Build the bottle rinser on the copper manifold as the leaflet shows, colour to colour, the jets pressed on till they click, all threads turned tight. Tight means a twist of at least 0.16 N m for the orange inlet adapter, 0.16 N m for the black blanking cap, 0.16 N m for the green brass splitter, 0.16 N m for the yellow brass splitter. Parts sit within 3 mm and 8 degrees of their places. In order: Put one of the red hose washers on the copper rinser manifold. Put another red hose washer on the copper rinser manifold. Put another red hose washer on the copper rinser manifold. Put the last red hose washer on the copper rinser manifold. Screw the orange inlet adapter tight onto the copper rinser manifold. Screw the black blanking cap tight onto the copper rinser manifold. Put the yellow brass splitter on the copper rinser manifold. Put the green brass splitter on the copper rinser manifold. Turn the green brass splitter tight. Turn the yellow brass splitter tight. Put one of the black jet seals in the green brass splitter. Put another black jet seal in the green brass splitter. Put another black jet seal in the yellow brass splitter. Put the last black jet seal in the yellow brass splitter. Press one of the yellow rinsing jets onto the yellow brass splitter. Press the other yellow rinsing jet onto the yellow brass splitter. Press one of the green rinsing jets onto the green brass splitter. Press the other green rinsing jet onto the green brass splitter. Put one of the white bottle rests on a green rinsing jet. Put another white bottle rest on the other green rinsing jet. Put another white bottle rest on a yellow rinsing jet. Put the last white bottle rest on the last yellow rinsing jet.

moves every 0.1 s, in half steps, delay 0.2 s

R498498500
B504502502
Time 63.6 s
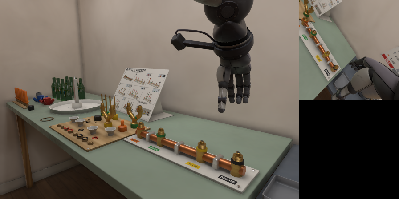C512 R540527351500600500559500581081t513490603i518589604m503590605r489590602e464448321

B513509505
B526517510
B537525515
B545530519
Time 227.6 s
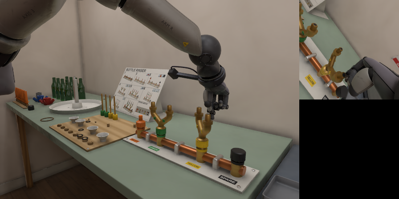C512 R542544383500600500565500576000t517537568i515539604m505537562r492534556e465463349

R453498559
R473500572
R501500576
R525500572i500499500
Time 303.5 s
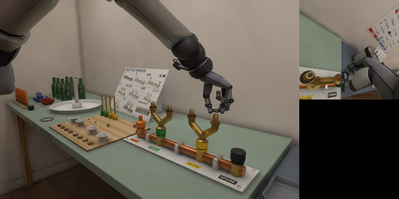C512 R546539387502600500599498512018t512523605i520555605m505554606r492535549e464458354

hold
R496500502496500498500
R496506502492500496500
R496516502
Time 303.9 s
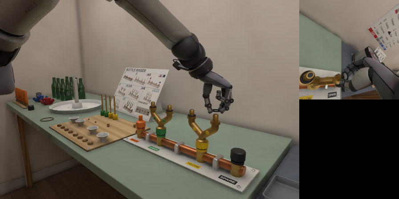C512 R546539387502600500599498512018t513523605i520555605m505553605r492536548e464458354

R496526502
R498528502e510506522
R498524500
Ri499497500m500498500
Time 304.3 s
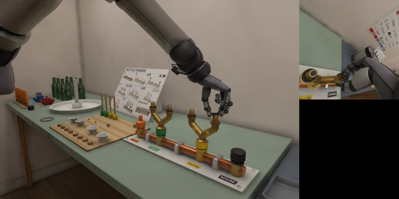C512 R546542387503600497599497512018t513523605i520555605m505553605r492536548e465457358

R498504502t500506499m500499500
hold
Rm500498499
Rt500505499m500497499
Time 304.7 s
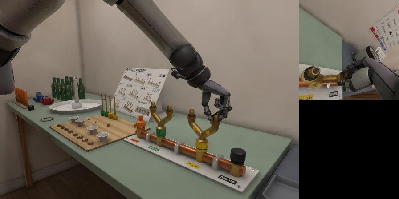C512 R546545387503600497599497512012t512526604i519552605m505550604r492536548e466457360

Rt500504499m500498499
Rt500501500m500499500
Rt500499500i500501500m500501500
Rt500498500i500503500m500503500
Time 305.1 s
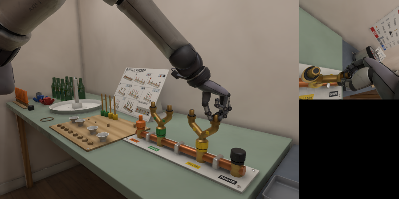C512 R546545387503600497599497512012t512526604i519552605m505550604r492536548e466457360

Rt500497500i500504500m500504500
Rt500496500i500505500m500505500
Rt500493500i500507500m500508501r500499503
Rt501494500m500507501r500499504
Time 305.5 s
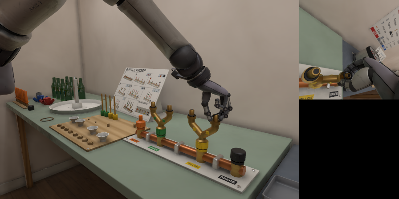C512 R546545387503600497599497512018t512524604i519555605m505553604r492536548e466458360

Ri500504500m500505501r500499505
Rm500503501r500499504
Rr500499504
hold
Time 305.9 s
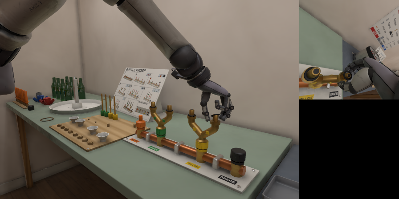C512 R546545387503600497599497512031t513518604i519561605m505561605r492535552e466458360

hold
R498486500
R498472500
R498454502
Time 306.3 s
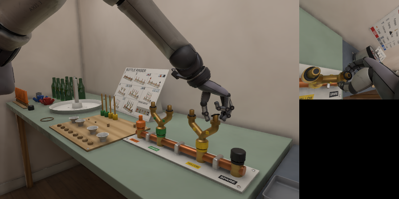C512 R546545387503600497599497512032t513517604i519562605m505562605r492534555e466458360

R496446502
R496458502
R498478500
R498492500
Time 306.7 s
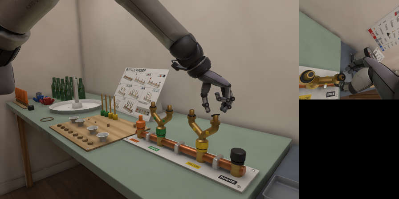C512 R546537387504600497599497512032t513517604i519562605m505562605r492534556e464456357

hold
hold
Ri501501500
Rt513503501i501510501m500504501r500500501
Rt534522494i502527497m500522503r499500515
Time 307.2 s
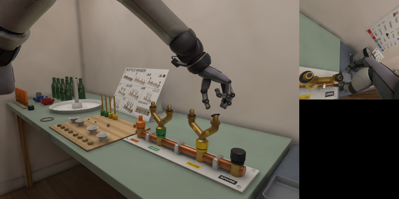C512 R546536387503600497599497512032t513517604i519562605m505562605r492534556e463455356

Rt543540481i502546486m500542498r497519539
Rt531553467i502544480m499554485r495562540
Rt502554461i501531480m498546477r494585512
Rt488536473i500515487r496569488
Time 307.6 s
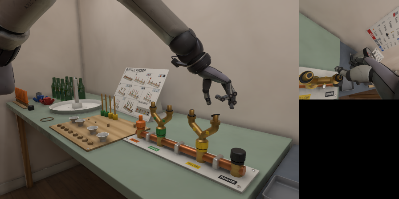C512 R546536387503600497599497512040t552542595i522597599m505593607r490540584e463455356

Rt490515489i500504497m499507494r499525488
Rt497500501i497494506m500492506r500504497
Rt498488509i492468522m499458519r501483510
Rt490477511i492441523m500423502r503442508
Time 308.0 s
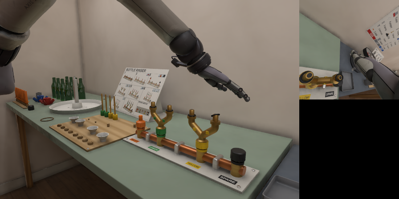C512 R546536387503600497599497512025t550585563i522619584m503627588r485615588e463455356

Rt480466506i496433513m502424473r506422480
Rt473463496i499454503m503451461r505439459
Rt480474496m502484472r503474460
Rt488485495i500494498
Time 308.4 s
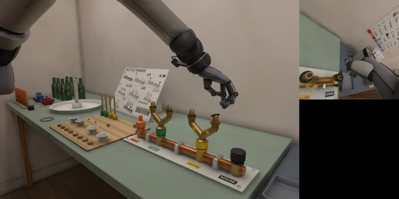C512 R546536387503600497599497512000t535559574i514556608m504544584r490545587e463455356

Rt495495498m500499494r500500493
Rt497497498i500496499
R498496502500506500500i500497499m500500497
R498494504500514500500i500496499
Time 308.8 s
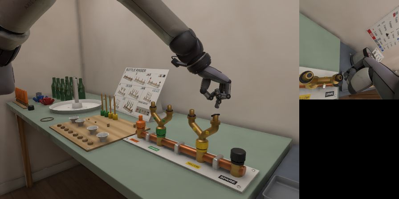C512 R546536387503600497599497512000t519539569i514543605m505537565r491534556e463455356

R498492504500524500500i500498500
R496490506502534502500
R496490504502540502500
R496490504504544502500
